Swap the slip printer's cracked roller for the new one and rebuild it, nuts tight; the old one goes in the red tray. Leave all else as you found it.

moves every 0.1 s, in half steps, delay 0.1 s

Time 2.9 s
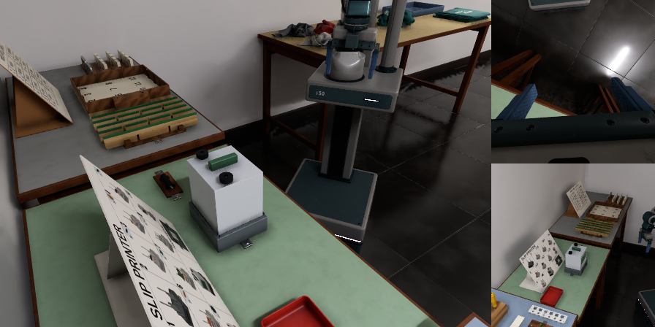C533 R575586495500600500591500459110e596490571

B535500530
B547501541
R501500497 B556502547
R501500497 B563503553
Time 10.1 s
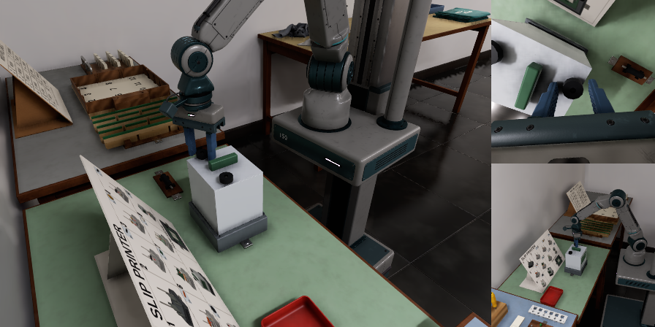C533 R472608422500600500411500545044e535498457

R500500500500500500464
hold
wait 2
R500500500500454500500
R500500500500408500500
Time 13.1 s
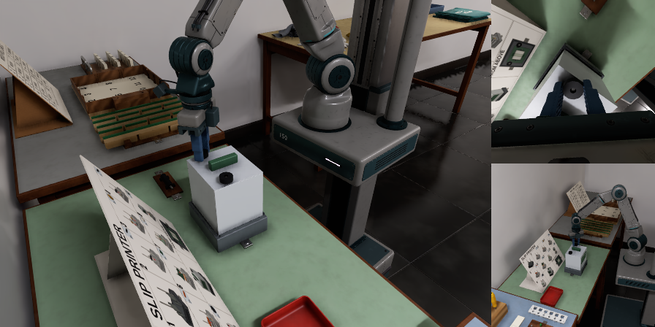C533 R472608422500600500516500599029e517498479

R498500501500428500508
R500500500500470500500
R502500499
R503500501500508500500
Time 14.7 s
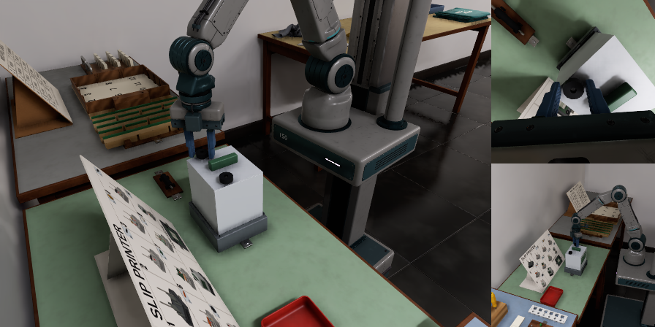C533 R472608422500600500597500475037e523496472

R500500500500620500500
R500500500500620500500
R501500502500620500500
R500500500499620498500
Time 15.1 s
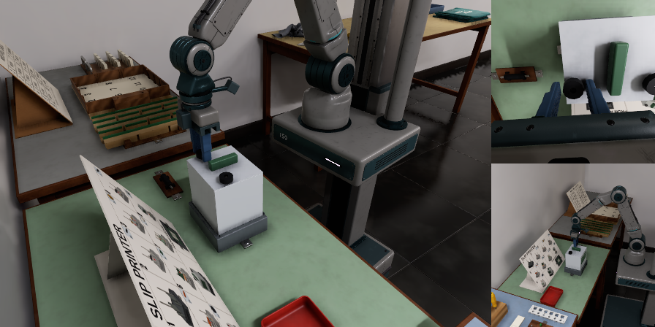C533 R472608422500600500547500412037e526496468

R500500500497620499500
R500500500500620500500
R500500500500618500500
R500500500500618500500
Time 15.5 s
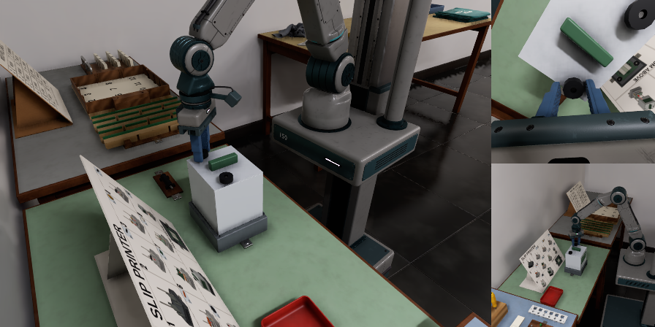C533 R473608422500600500465500406037e529496465

R498500501500620500500
R500500500500620500500
R500500500500620500500
R500500500498620501500
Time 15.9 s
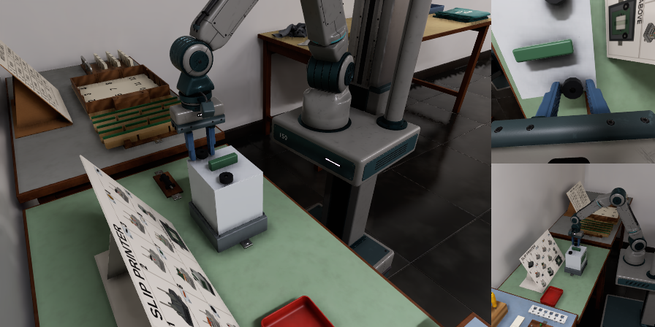C533 R472608422500600500407500463037e532497461

R500500500500620500500
R500500500500612500500
R500500500500572500500
R501498502500530500500
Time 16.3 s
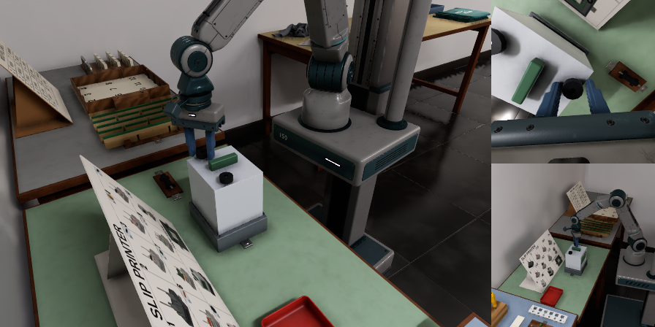C533 R472608422500600500408500540037e535498457

hold
R500500500
hold
R500500500500500500463
hold
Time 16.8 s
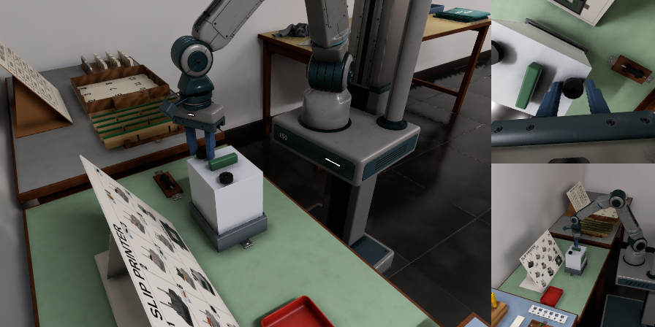C533 R472608422500600500411500545037e536498456

hold
hold
R500500500500474500500
R500500500500430500500
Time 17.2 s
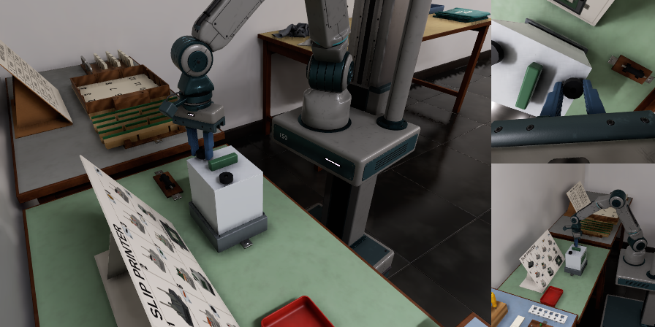C533 R472608422500600500411500545029e536498456

R500500500500394500500
R500500500500382500500
R500500500500380500500
R500500500500380500500
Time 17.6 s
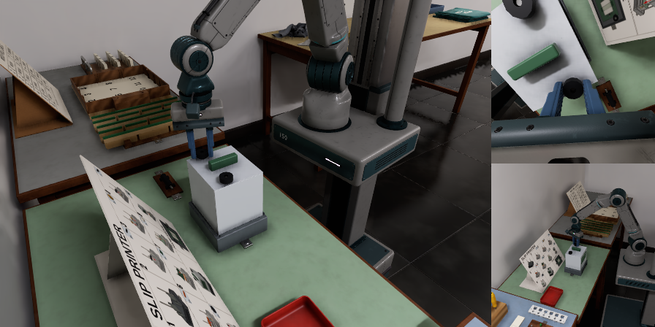C533 R472608422500600500403500475029e533497459

R500500500500380500500
R500500500500380500500
R500500500500380500500
R500500500500380500500
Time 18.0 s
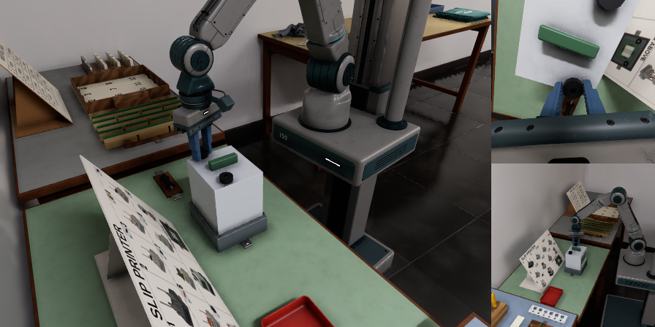C533 R472608422500600500454500411029e530497463

R500500500501380502500
R500500500501380502500
R500500500500380500500
R500500500500382500500
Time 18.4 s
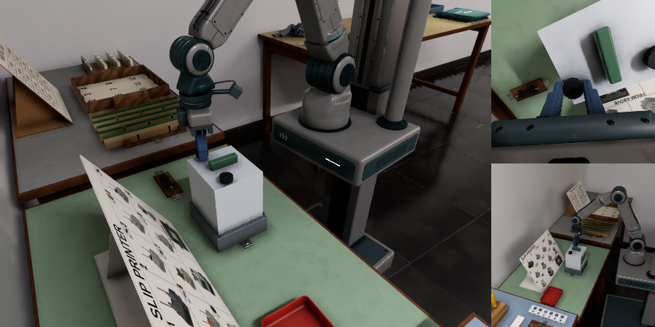C533 R472608422500600500535500406029e527496467

R500500500500382500500
R498500501501380502500
R498500501501380502500
R498500501501380502500
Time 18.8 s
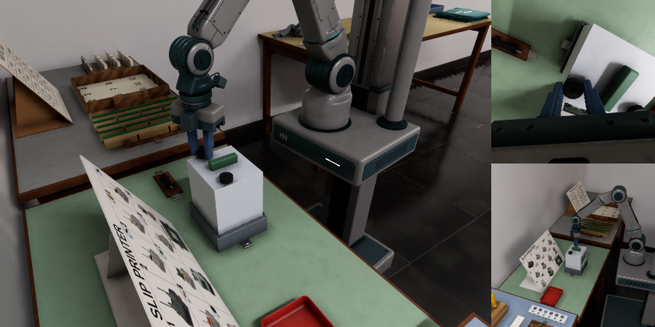C533 R472608422500600500593500463029e525496470

R498500501501380502500
R498500501501380502500
R498500501501380502500
R498500501501380502500
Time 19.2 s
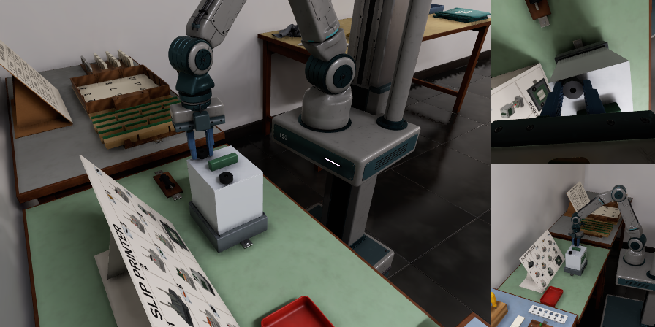C533 R473608422501600500589499545029e521497474

R498500501501380502500
R498500501501380502500
R498500501500380500500
R498500501500380500500
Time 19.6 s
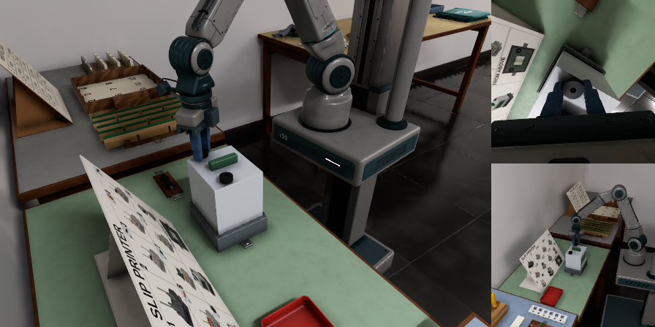C533 R473608422500600500526500596029e518498478

R498500501500406500510
R498500501500450500508
hold
hold
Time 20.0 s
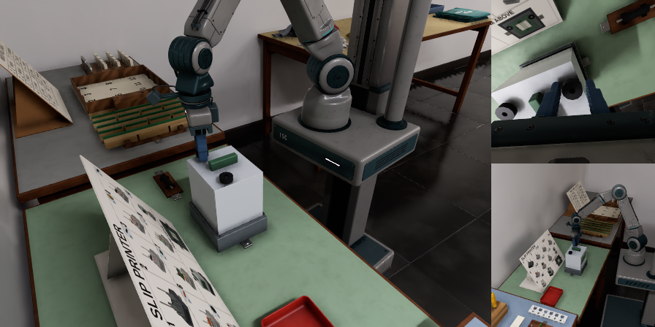C533 R472608422500600500473500596037e515498481

R500500500500526500500
R500500500500570500500
R502500499500606500500
R502500499500618500500
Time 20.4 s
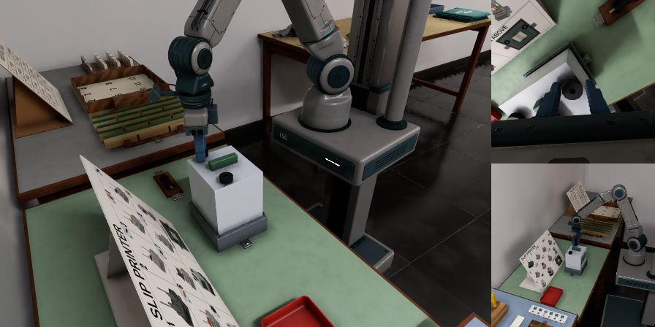C533 R472608422500600500504500600037e516498480

R500500500500620500500
R500500500500620500500
R500500500500620500500
R501500502500620500500
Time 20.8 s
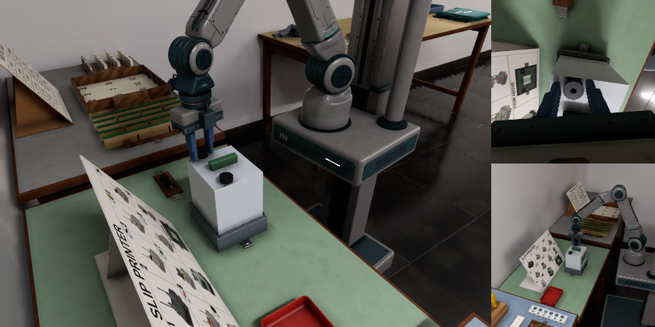C533 R472608422500600500577500564037e520497476

R501498502500620500500
R500498500500620500500
R499500498500618500500
R500500500500618500500
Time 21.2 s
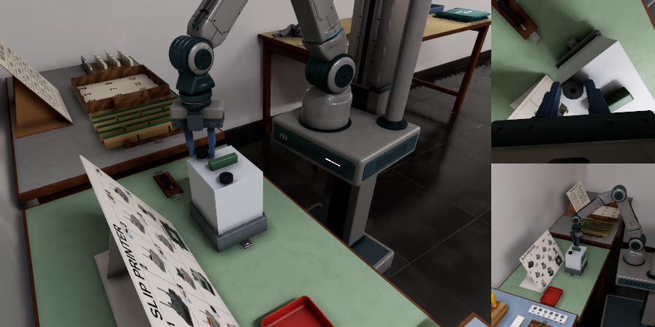C533 R472608422500600500599500486037e523496472

R500500500500620500500
R500500500500620500500
R500500500500620500500
R500500500500620500500
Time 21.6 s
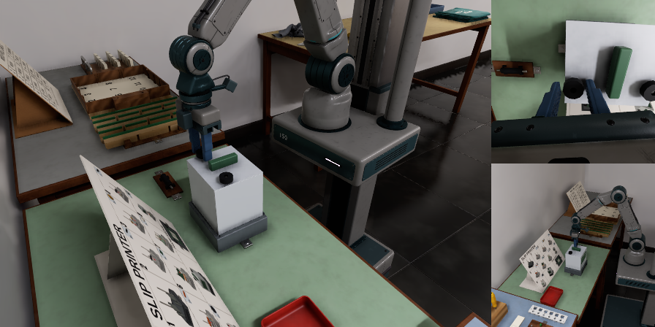C533 R472608422500600500556500417037e526496468

R500500500498620501500
R500500500500620500500
R500500500499620498500
R500500500499618498500
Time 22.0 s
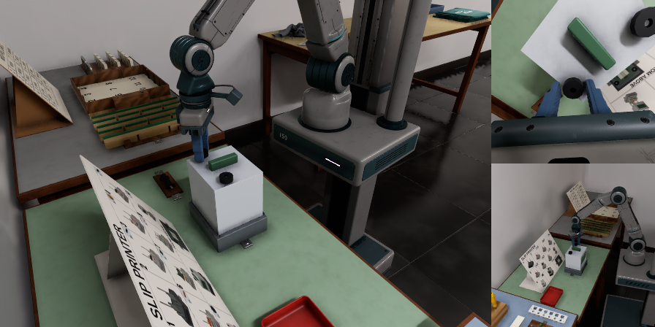C533 R472608422500600500475500403037e529496465

R500500500500618500500
R500500500500620500500
R500500500500620500500
R501500502500620500500
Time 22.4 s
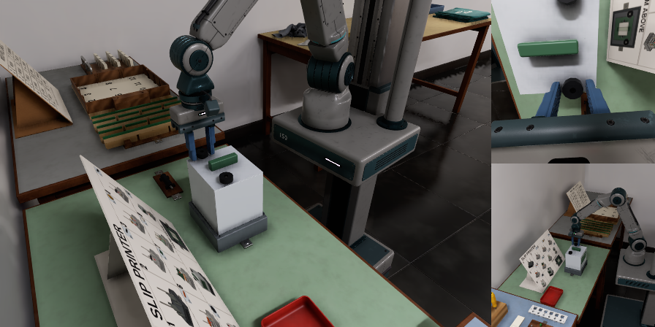C533 R472608422500600500412500453037e532497461

R500500500500620500500
R500500500500620500500
R500500500500594500500
R500500500500550500500
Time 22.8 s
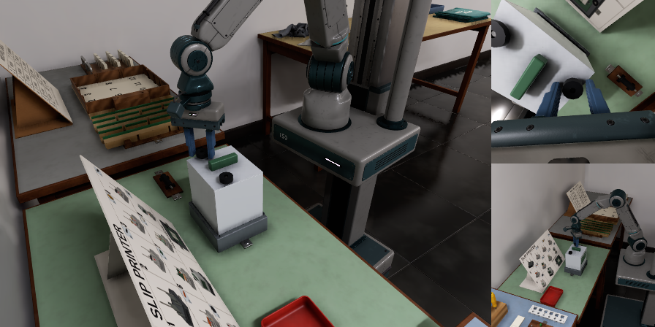C533 R472608422500600500406500534037e535498457

hold
hold
hold
R500498500500498500463
hold
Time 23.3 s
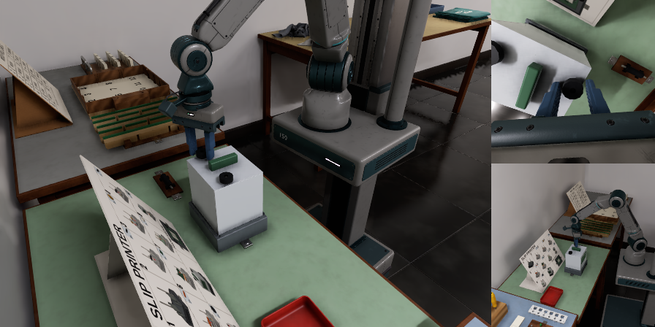C533 R472608422500600500411500545037e536498456

hold
hold
R500500500500494500500
R500500500500454500500
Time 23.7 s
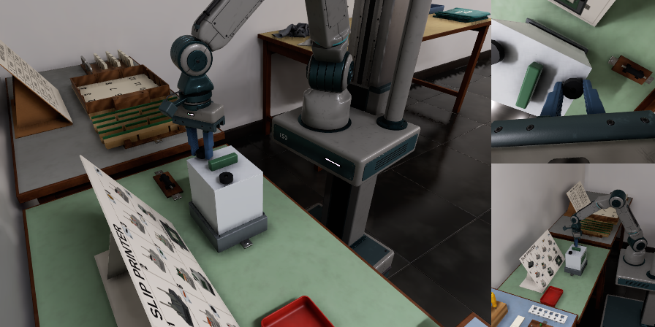C533 R472608422500600500410500545028e536498456

R500500500500410500500
R500500500501386502500
R498500501501382502500
R498500501500380500500
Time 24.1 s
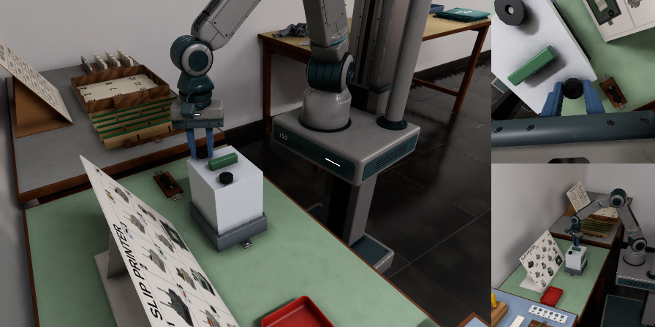C533 R472608422500600500401500486028e534497458

R498500501500380500500
R498500501500380500500
R498500501500380500500
R500500500500380500500
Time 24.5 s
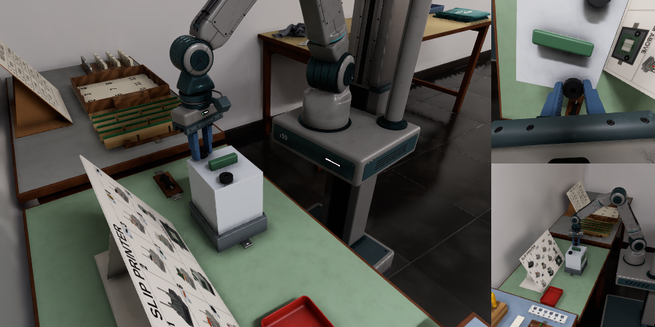C533 R473608422500600500445500417028e531497463

R500500500500380500500
R500500500500380500500
R498500501500380500500
R498500501500380500500
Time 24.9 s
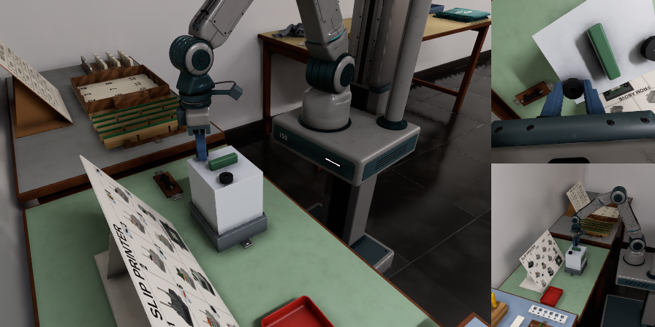C533 R473608422500600500525500403028e528496466

R498500501501380502500
R498500501501380502500
R498500501500380500500
R498500501500380500500
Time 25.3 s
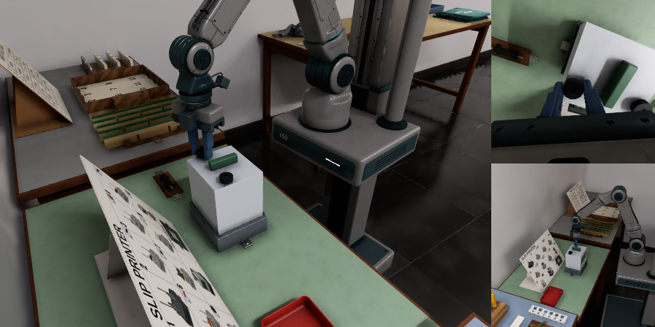C533 R473608422500600500589500454028e525496470

R500500500501380502500
R500500500501380502500
R500500500500380500500
R498500501500380500500
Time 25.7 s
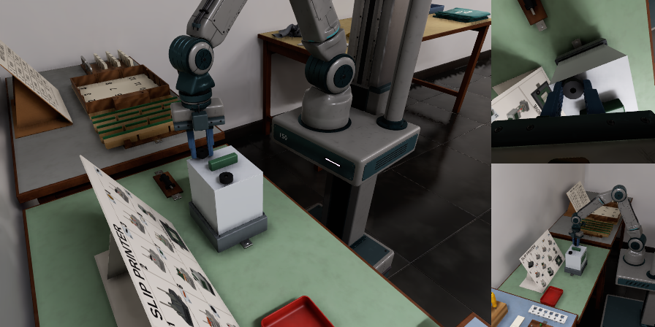C533 R472608422500600500594500535028e522497473

R498500501500380500500
R498500501501382502500
R500500500501382502500e478506525
R500500500500380500500
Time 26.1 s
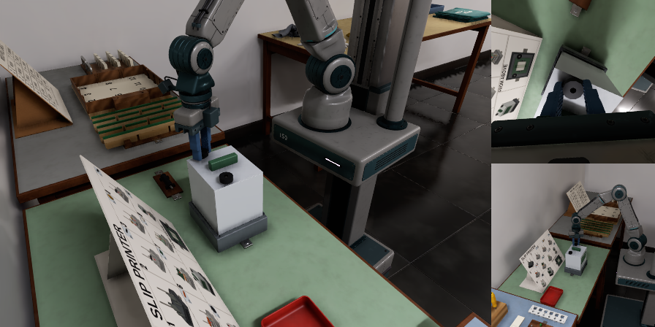C533 R472607422500600500537500593028e519497477

R500500500500388500510
R498500501500426500509
hold
R500502500
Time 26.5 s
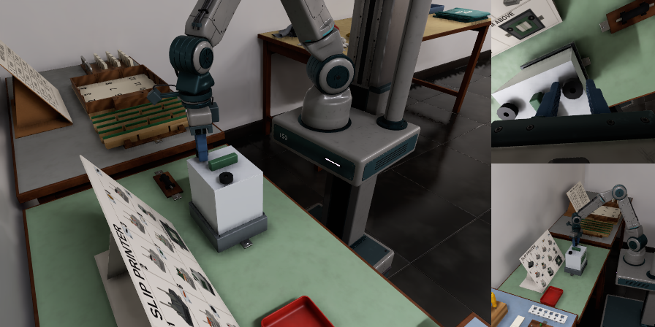C533 R472607422500600500474500597037e515498482

R502500499500508500500
R503500501500546500500
R500500500500590500500
R500500500500614500500
